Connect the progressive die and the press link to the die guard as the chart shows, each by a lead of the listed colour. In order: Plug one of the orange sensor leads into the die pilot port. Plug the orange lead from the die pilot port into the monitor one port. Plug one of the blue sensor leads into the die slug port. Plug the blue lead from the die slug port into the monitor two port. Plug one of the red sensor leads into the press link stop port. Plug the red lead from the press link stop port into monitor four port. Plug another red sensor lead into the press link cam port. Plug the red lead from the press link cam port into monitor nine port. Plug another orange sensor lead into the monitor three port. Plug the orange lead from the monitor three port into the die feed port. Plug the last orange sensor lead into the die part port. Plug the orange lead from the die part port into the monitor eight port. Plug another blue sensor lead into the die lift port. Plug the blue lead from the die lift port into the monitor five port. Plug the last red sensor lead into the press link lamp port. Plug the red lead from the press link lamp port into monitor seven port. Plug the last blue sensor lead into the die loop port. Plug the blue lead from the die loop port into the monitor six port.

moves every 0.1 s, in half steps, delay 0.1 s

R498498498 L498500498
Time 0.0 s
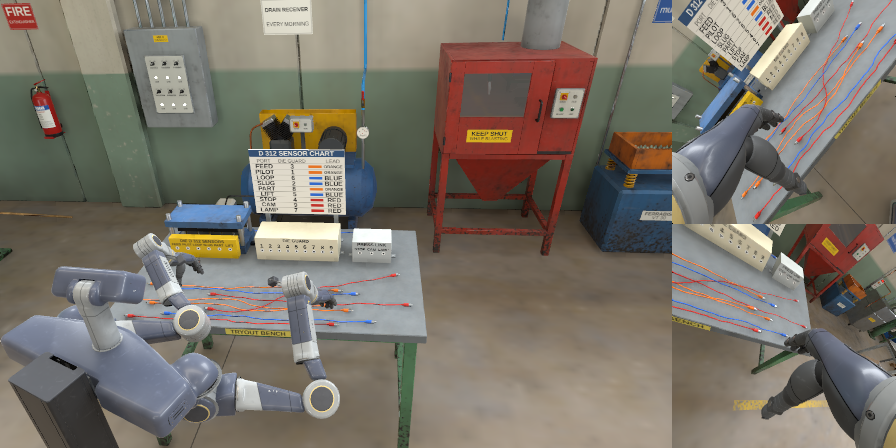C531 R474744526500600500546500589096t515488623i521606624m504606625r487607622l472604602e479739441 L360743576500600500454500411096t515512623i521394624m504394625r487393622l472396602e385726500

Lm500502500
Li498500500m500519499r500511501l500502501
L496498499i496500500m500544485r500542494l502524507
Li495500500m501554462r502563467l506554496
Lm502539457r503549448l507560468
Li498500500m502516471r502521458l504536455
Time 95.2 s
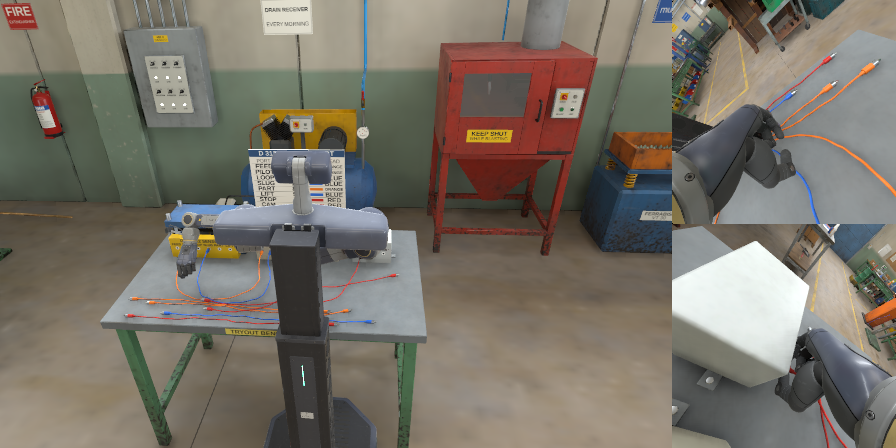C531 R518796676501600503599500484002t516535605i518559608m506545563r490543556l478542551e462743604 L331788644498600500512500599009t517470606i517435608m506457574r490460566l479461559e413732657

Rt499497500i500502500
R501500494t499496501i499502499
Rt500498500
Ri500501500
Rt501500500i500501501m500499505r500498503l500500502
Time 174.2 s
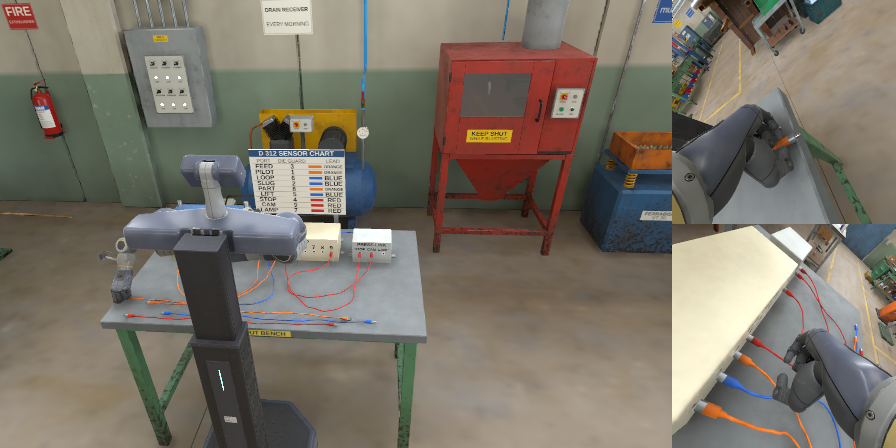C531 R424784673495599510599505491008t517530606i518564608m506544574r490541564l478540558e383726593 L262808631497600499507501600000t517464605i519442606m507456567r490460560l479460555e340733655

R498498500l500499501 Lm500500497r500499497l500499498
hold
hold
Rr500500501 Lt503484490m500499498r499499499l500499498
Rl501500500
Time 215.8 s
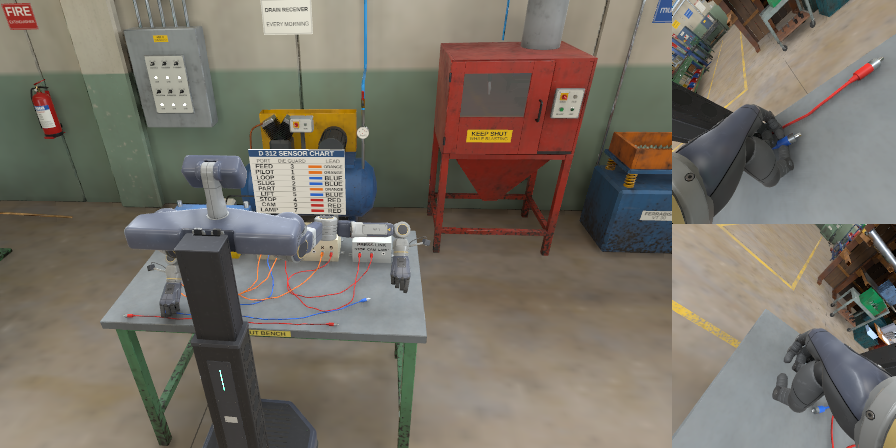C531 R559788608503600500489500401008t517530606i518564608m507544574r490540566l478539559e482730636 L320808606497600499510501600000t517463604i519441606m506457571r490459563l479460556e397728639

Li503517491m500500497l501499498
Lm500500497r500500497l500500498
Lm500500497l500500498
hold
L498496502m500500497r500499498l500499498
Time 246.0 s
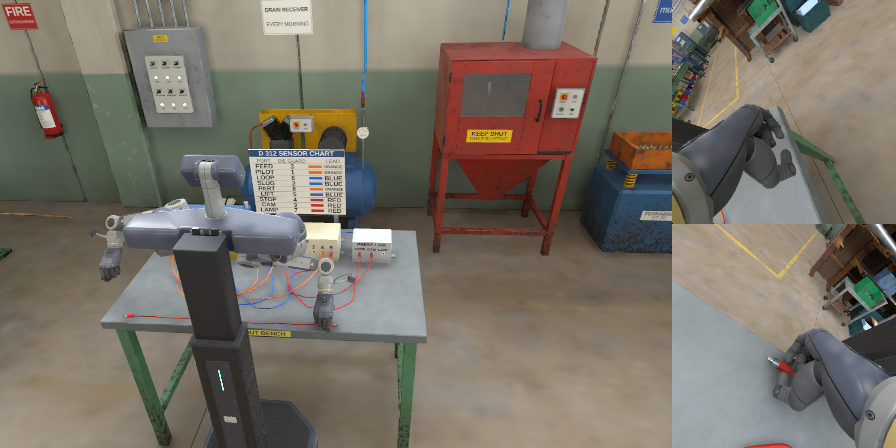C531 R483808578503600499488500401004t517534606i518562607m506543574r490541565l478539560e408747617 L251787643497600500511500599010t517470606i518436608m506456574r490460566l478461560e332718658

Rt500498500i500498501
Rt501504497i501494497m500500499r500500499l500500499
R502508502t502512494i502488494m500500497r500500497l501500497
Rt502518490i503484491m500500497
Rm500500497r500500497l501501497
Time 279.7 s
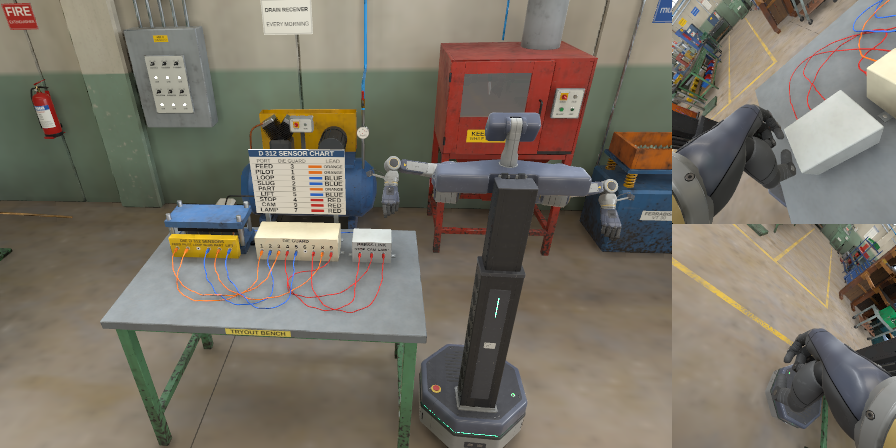C531 R808787691503600500488500401009t517530607i518564608m506544574r490540566l478539559e731741720 L551756707497600500514500599009t518470606i518436608m506456574r490460566l478461560e634719741

B538501499
B534501500
B530501500
B525501499
B520501499
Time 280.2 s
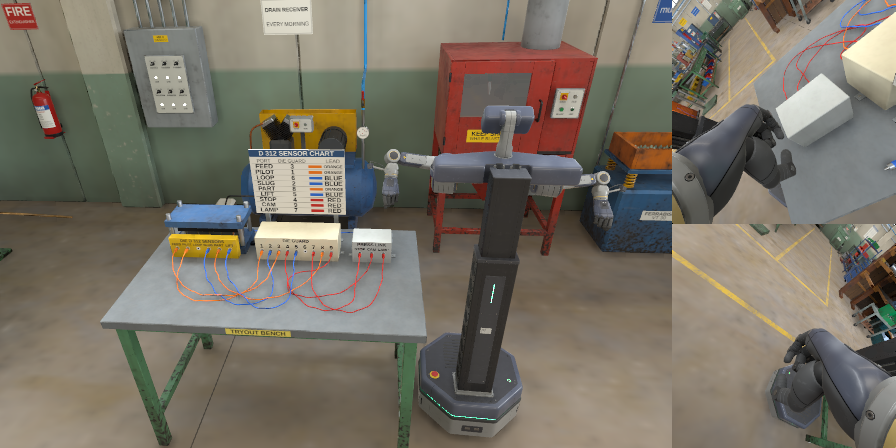C531 R811787710503600500488500401009t517530607i518564608m506544574r490540566l478539559e734741738 L553756727497600500515500599009t518470606i518436608m506456574r490460566l478461560e636719759

B514500500
B509500500
B504500500
hold
hold
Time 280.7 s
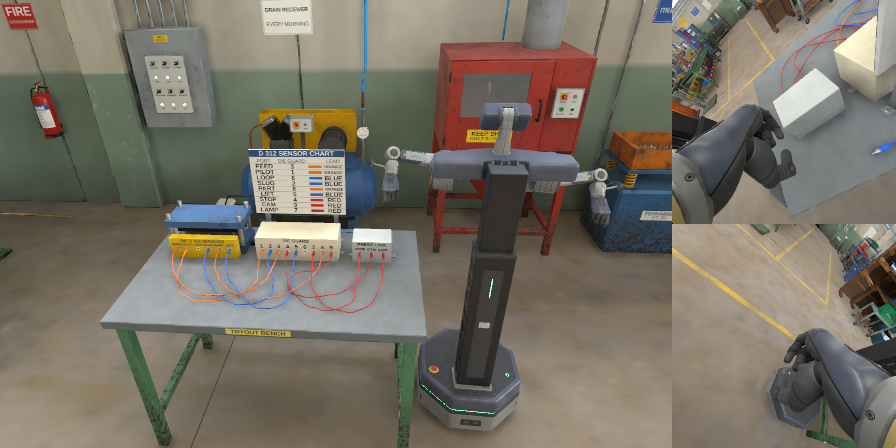C531 R811787715503600500488500401009t517530607i518564608m506544574r490540566l478539559e734741743 L554756733497600500515500599009t518470606i518436608m506456574r490460566l478461560e637719763

hold
hold
L492508503
L485516506
L471530512
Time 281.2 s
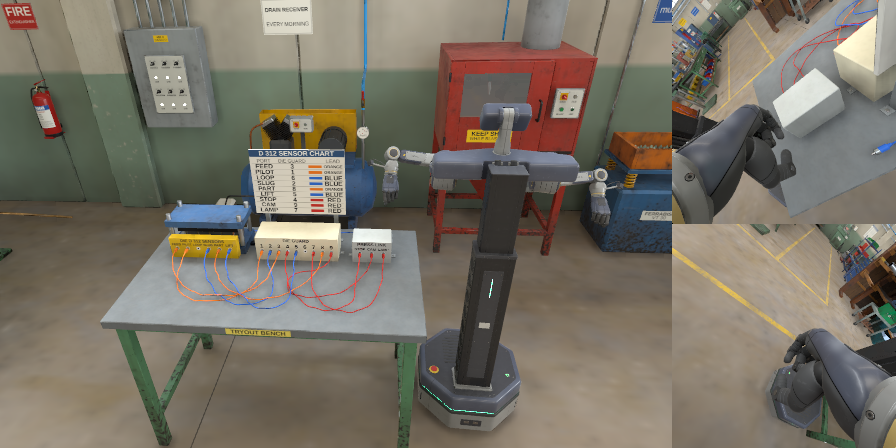C531 R811787715503600500488500401009t517530607i518564608m506544574r490540566l478539559e734741742 L553757733497600500515500599009t518470606i518436608m506456574r490460566l478461560e635720763

L458544518
L447556526e457520508
L442564531e451520507
L442568531e446526504
L445572526e452526501
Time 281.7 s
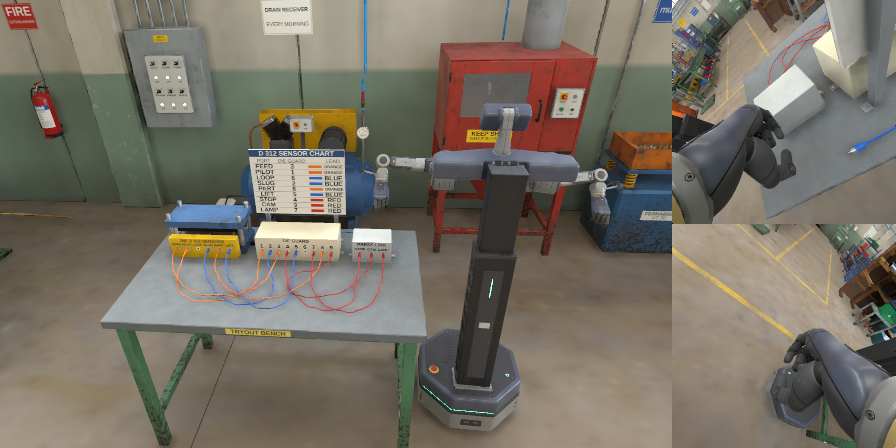C531 R811787715503600500488500401009t517530607i518564608m506544574r490540566l478539559e734740742 L540772740498600500515501599009t518470606i518436608m506456574r490460566l478461560e622726765

L453578521e455530496
L460580518e461532494
L473576510e470532490
L484566502e482532488
L492544499e491520493
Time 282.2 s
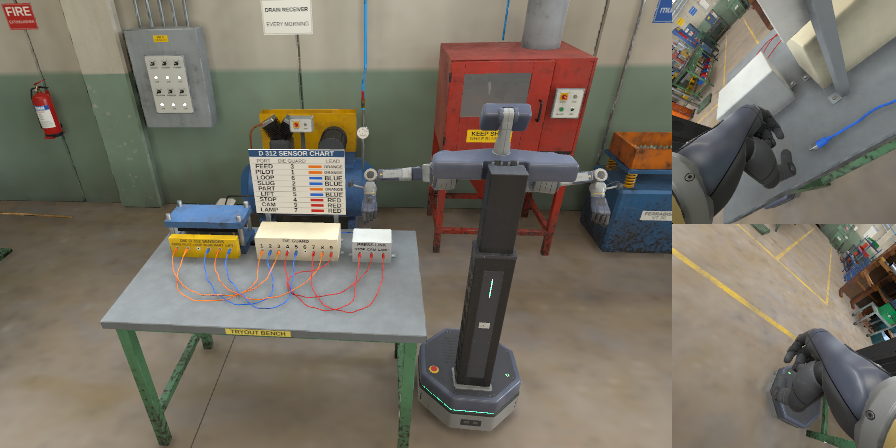C531 R811787715503600500488500401009t517530607i518564608m506544574r490540566l478539559e734740742 L530792745498600500515501599009t518470606i518436608m506456574r490460566l478461560e613733764

L498524498e495508497
L500510498
L500506498
hold
L498500498
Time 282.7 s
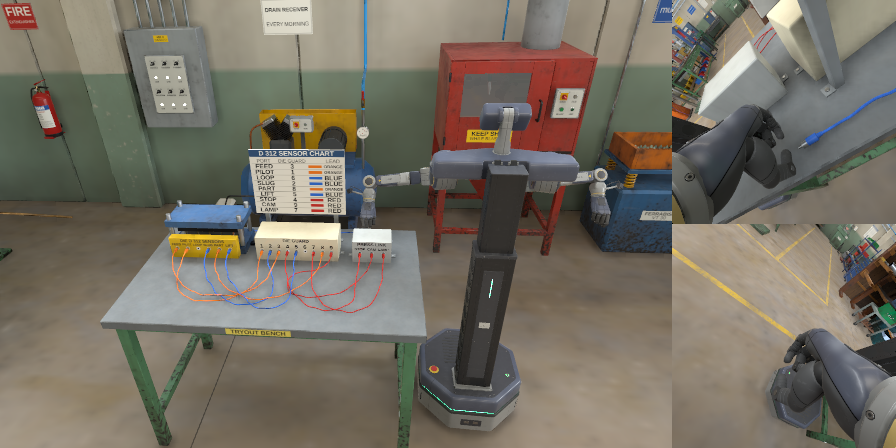C531 R811787715503600500488500401009t517530607i518564608m506544574r490540566l478539559e734740742 L529799745498600500515500599009t518470606i518436608m506456574r490460566l478461560e612737763

hold
hold
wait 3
L502498498
hold
hold
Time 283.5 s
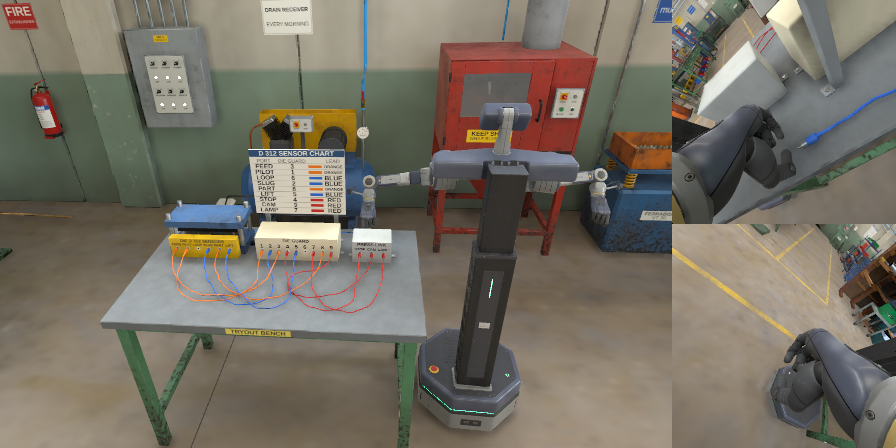C531 R811787715503600500488500401009t517530607i518564608m506544574r490540566l478539559e734740742 L529799745498600500515500599009t518470606i518436608m506456574r490460566l478461560e612736763

hold
L490504499
L476512502500498500500
L462520502500496500500
L456526502
L468528503500498502500
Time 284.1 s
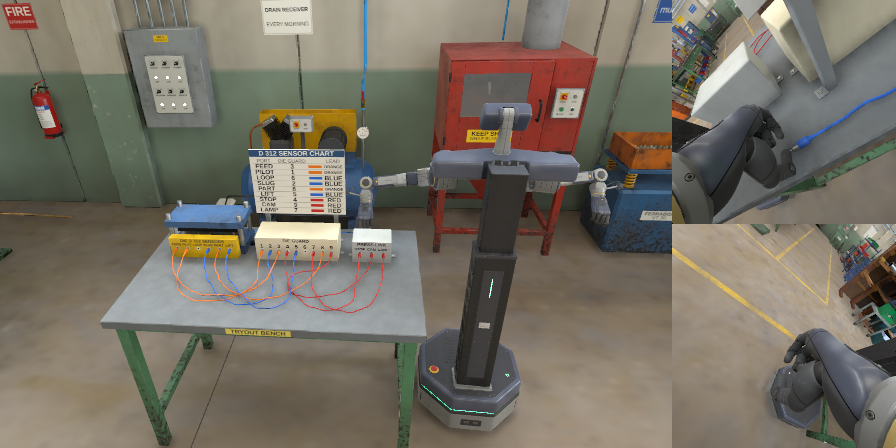C531 R811787715503600500488500401009t517530607i518564608m506544574r490540566l478539559e734740742 L524801746498600500513500599009t518470606i518436608m506456574r490460566l478461560e606737762

L486526500
L496522499502500500500
L500518498e494502499
L502512498e498496502
hold
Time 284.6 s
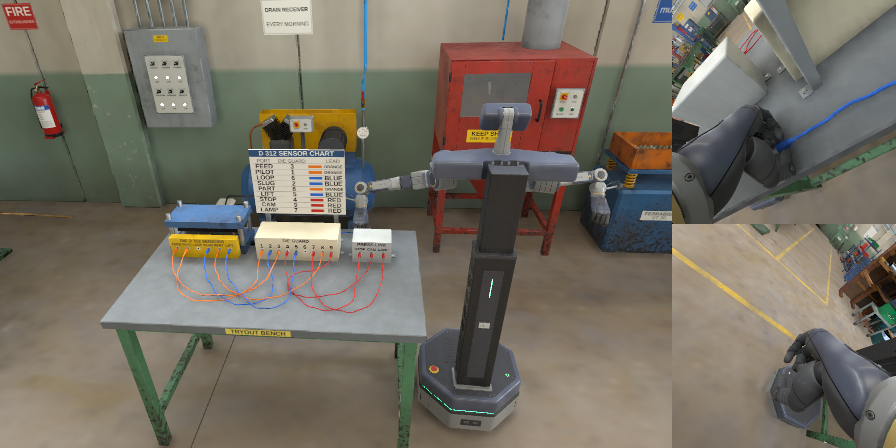C531 R811787715503600500488500401009t517530607i518564608m506544574r490540566l478539559e734741742 L520808746497600500512500599009t518470606i518436607m506456574r490460566l478461560e600739761

Lt500495501i500504501
hold
hold
Lt500498500i501504501
Lt500500499i500503499
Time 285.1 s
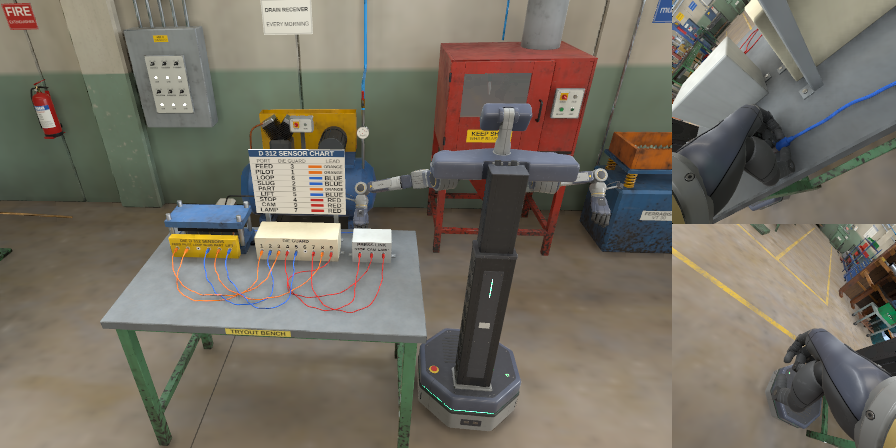C531 R811787715503600500488500401009t517530607i518564608m506544574r490540566l478539559e734740742 L520808746497600500512500599003t518466606i518439607m506456574r490460566l478461560e600739761

Lt501492495i502509495m500500497r500499498l501499498
Lt502485491i503515491r500500497
Lt502484490i503515491m500500497r500500497l501500497
Lt502483491i503516492m500500497r500500497l500500497
Lm500500497r500500497
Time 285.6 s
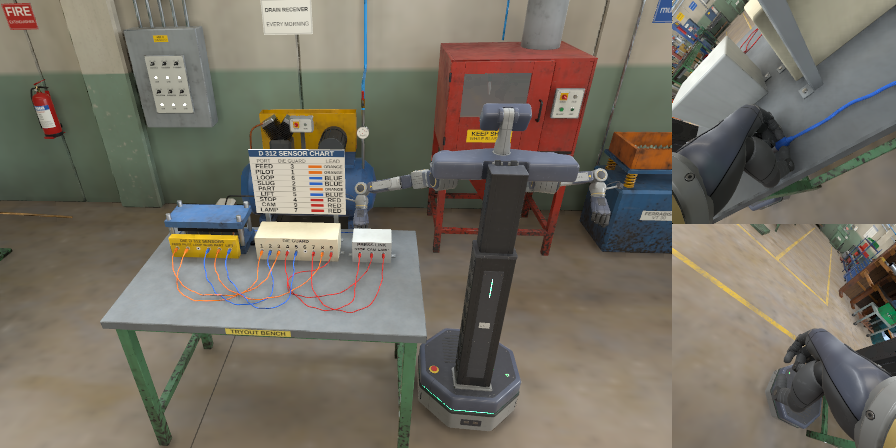C531 R811787715503600500488500401009t517530607i518564608m506544574r490540566l478539559e734741742 L520808746497600500512500599000t518464604i519442605m506456571r490460563l479461557e600739761

Lm500500497r500500497l500500498
Lm500500497r500500497l501499498
hold
L506500499m500500497r500499498l500499498
L516494498
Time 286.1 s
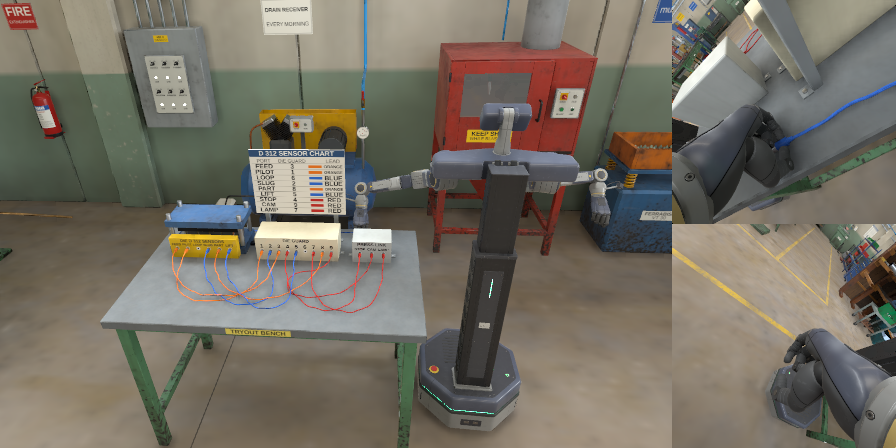C531 R811787715503600500488500401009t517530607i518564608m506544574r490540566l478539559e734740742 L520808746497600500512500599000t518464605i519442606m507456566r490460559l479460554e600739761

L534492495
L558494494m500499498r500499499l500499498
L575496489
L585498488e584504494
L583498488i504516490r499499499e582498492
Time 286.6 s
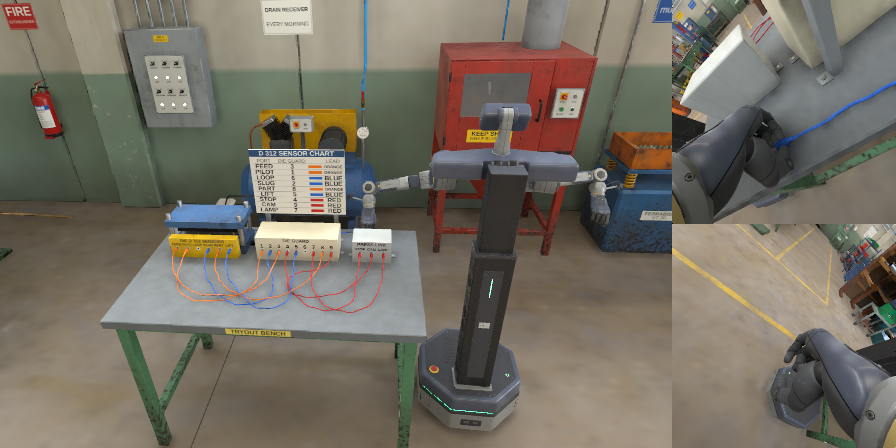C531 R811787715503600500488500401009t517530607i518564608m506544574r490540566l478539559e734741743 L532807745497600501513500599000t518464605i518442607m507455563r490459557l478458551e613741761

L577500491e575498487
L559502491e557500486
L537506493e535502489
L519508495t501491496i502509496
Lt501500500i500501500
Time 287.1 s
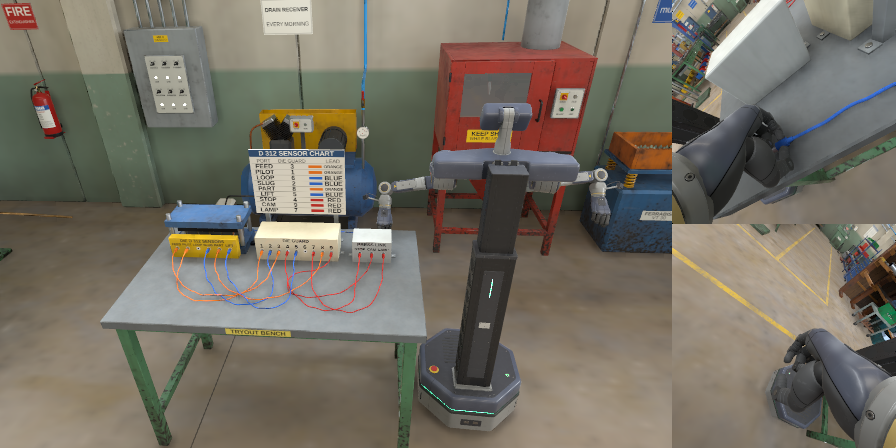C531 R811787715503600500488500401009t517530607i518564608m506544574r490540566l478539559e734740742 L551808743497600501513500599001t517464605i518442607m507455563r490458556l478458551e632741757

Lt500501500i500499500
Lt500502501i499497500
Lt500503501i500497500
hold
Lt500503500i500498500
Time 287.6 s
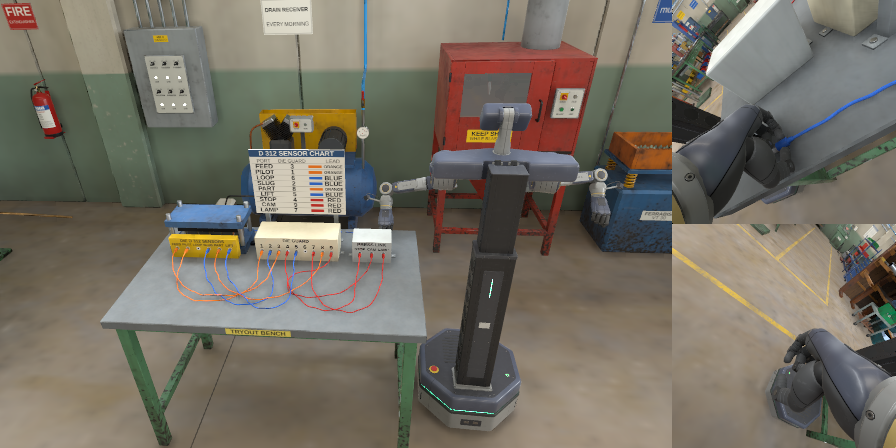C531 R811787715503600500488500401009t517530607i518564608m506544574r490540566l478539559e734740742 L551808743497600500512500599005t518467606i518439607m507455563r490458556l478458551e632741757

hold
Li499499500
Lt499501499
L500494498
L500484500
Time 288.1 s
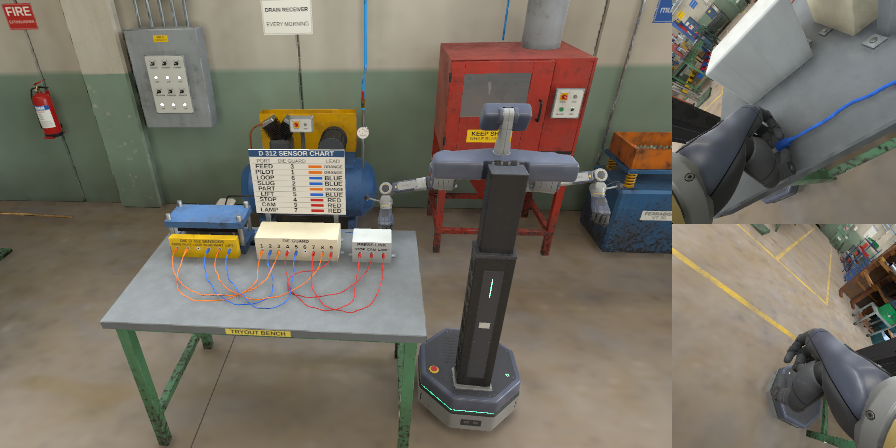C531 R811787715503600500488500401009t517530607i518564608m506544574r490540566l478539559e734740742 L551808743497600501512500599008t517470605i518438607m507455563r490458556l478458551e632741757

L498464500500502500500t501500501i500499501m500501504r500502502l500501501
L498440500500506500500t501500501m500502507r500502506l501502505
L501442504500514500500m500502507l500501504e521476505
L502466512500526500500m500500506l500500504e528486496
L500486516500534500500t500501501m500499504r500500502l500501504e531500487
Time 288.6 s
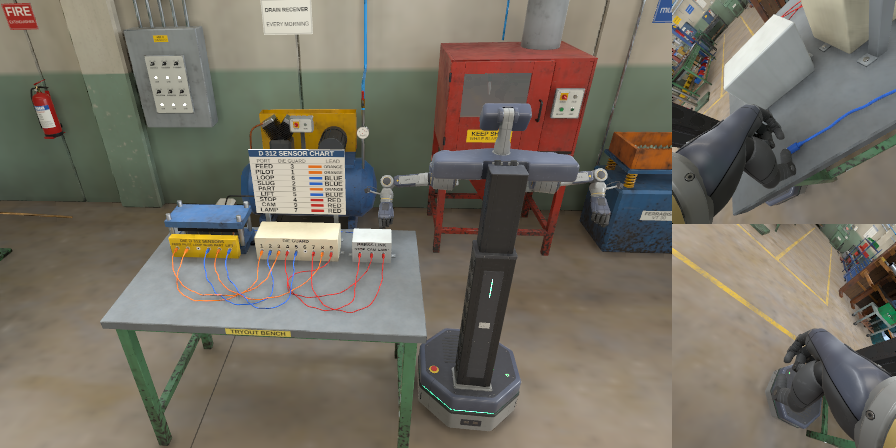C531 R811787715503600500488500401009t517530607i518564608m506544574r490540566l478539559e734740742 L551796744497600501521500598008t518470606i518437608m507457570r490460562l478460555e636736758

L500494516500536500500m500499503r500500502e530506483
L500496516500536500500r500500502l501501503e530506483
L498496516500538500500r500500502e530506483
L498498516500538500500r500500502e528506482
L500498516500536500500e526506482
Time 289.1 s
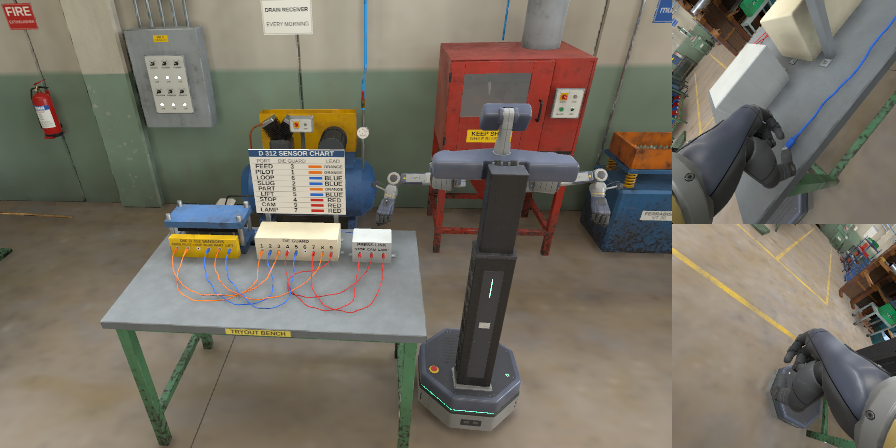C531 R811787715503600500488500401009t517530607i518564608m506544574r490540566l478539559e734740743 L551795749498600501554500584009t518470607i518436608m507456574r490460565l479461559e644738753

L500498516500536500500e526506482
L498496516500536502500e524506482
L498496516500536502500e522504483
L500498516500536500500
L500498516500536500500
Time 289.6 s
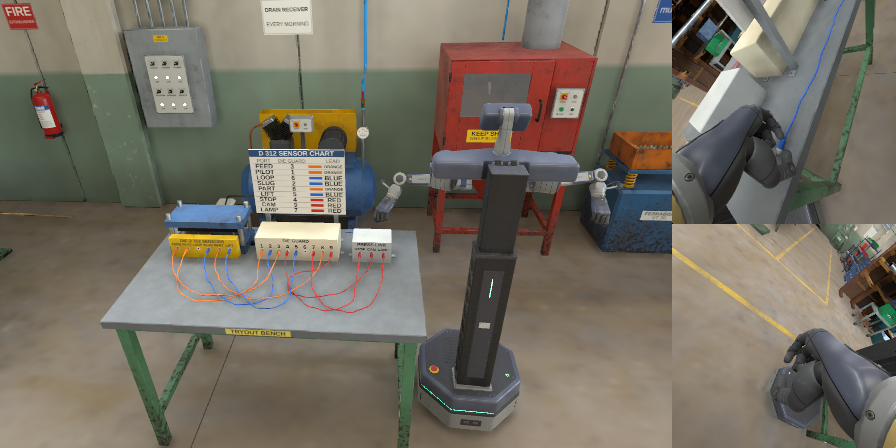C531 R811787715503600500488500401009t517530607i518564608m506544574r490540566l478539559e734740742 L551794755498600502579500561009t518470607i518436608m507456574r490460566l479461560e650739749

L501496518500536500500
L500496516500536500500
L500498516502538500500
L498498516502536500500e507498495
L498498516500536500500e506498497
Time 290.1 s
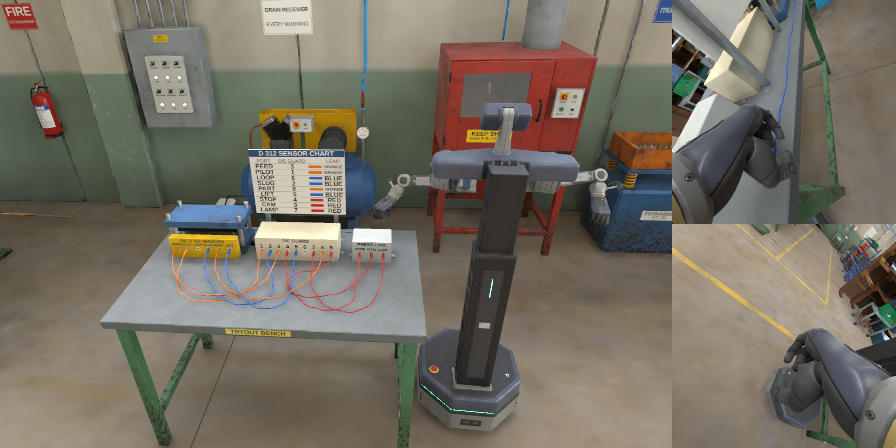C531 R811787715503600500488500401009t517530607i518564608m506544574r490540566l478539559e734740742 L552793760499600503596500529009t518470607i518436608m507456574r490460566l479461560e654740746

L500498516500538500500
L498498516500536500500
L498500516500536500500
L498500516500536500500
L500500514500538500500
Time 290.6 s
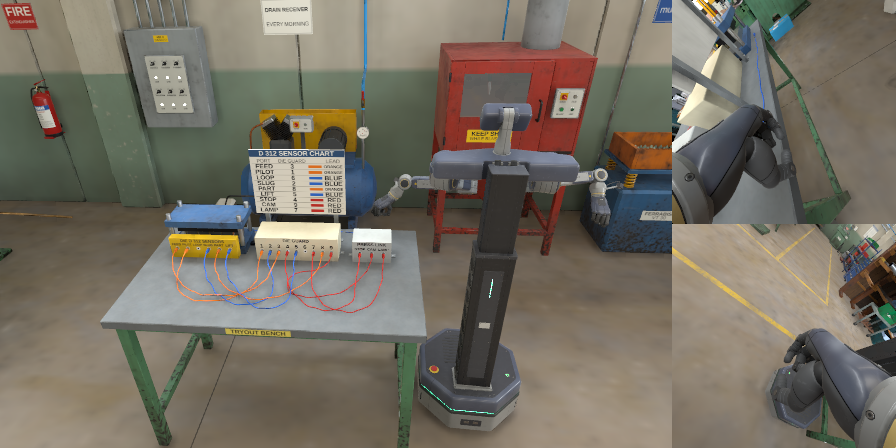C531 R811787715503600500488500401009t517530607i518564608m506544574r490540566l478539559e734740742 L552793765500600502600500494009t518470607i518436608m507456574r490460566l479461560e654743744

L500500516502538500500
L498500516502536500500
L498500514500536500500
L500502516500536498500
L500502516500536498500
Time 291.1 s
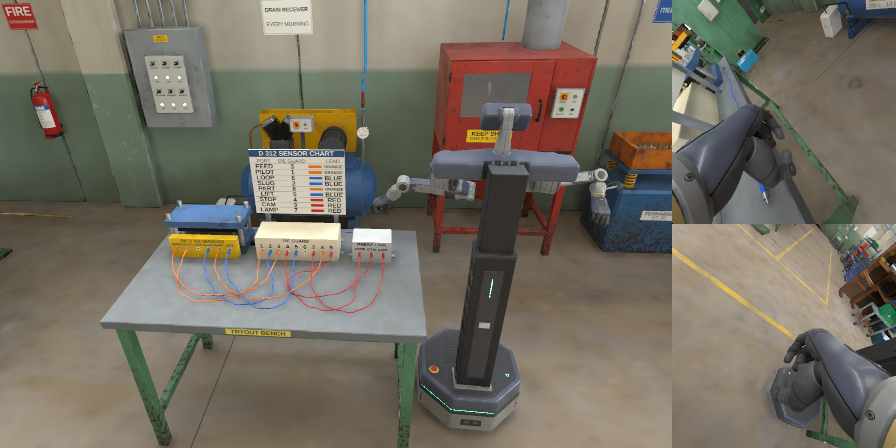C531 R811787715503600500488500401009t517530607i518564608m506544574r490540566l478539559e734740742 L552793770501600502591500460009t518470607i518436608m507456574r490460566l479461560e649751741

L498504516500538500500
L498502516502538500500e473522498
L500502514502536500500e472518502
L500502516500536500500
L498504516500536500500
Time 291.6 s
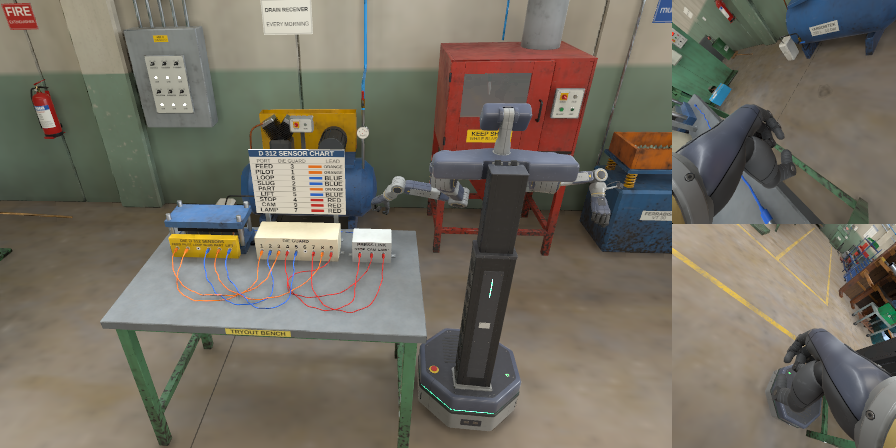C531 R811787715503600500488500401009t517530607i518564608m506544574r490540566l478539559e734741743 L553794775501600502571500430009t518470607i518436608m507456574r490460566l479461560e641757740

L498504516502536500500
L500504516502536498500
L500502514500536498500
L498502514500536500500
L500502516502536500500e467502511
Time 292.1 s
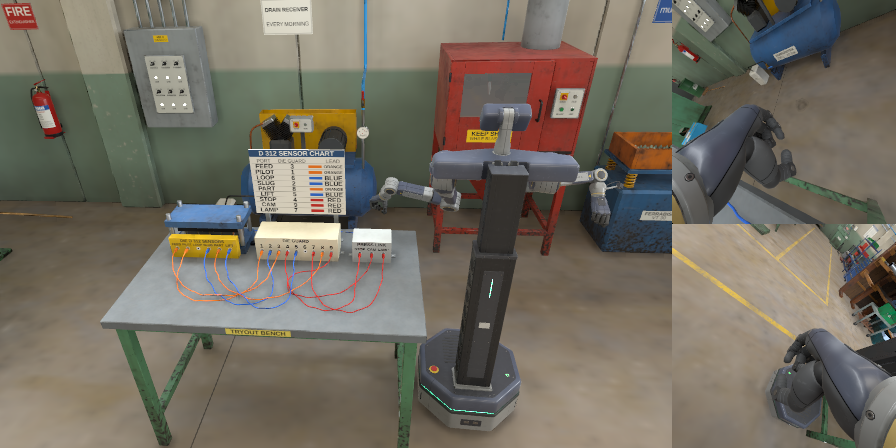C531 R811787715503600500488500401009t517530607i518564608m506544574r490540566l478539559e734741743 L553795779502600501546499411009t518470607i518436608m507456574r490460566l479461560e633761741

L500502516502536500500e468498513
L500502516500536500500e466498513
L500504516500538500500
L498502516502538500500
L498502514502534500500
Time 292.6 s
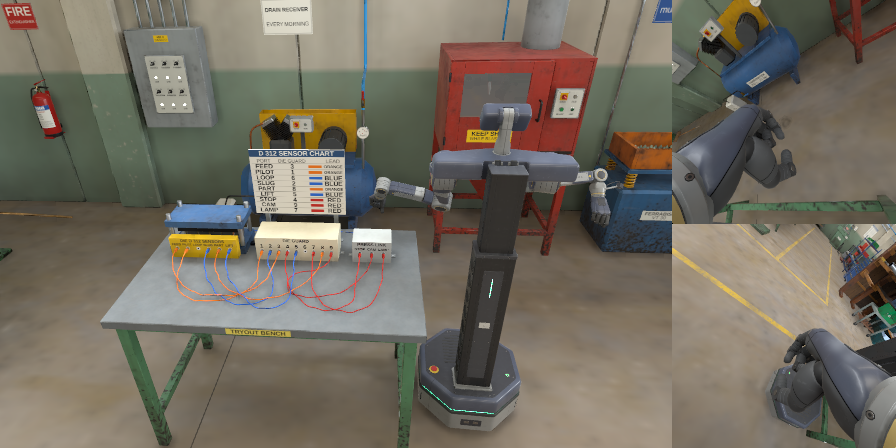C531 R811787715503600500488500401009t517530607i518564608m506544574r490540566l478539559e734741742 L553796785502600500508500400009t518470607i518436608m507456574r490460566l479461560e621761744

L500502514500530500500
L501500510500524500500
L501500506500516500500
L500500502500508500500
hold
